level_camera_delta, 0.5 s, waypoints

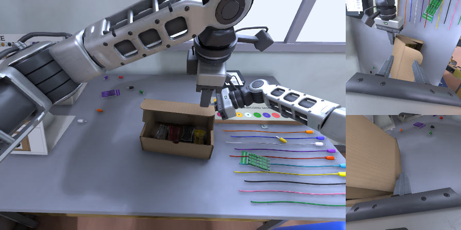R 102 400 444, -85 52 10, 12 0 99, 0. L 79 224 321, 7 95 32, -14 32 -94, 50. Base. Head 2 43. Camera 464, 0 68 73, 100 0 0

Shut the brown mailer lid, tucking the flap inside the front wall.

R500499500 L506502518482498505500 B500500500
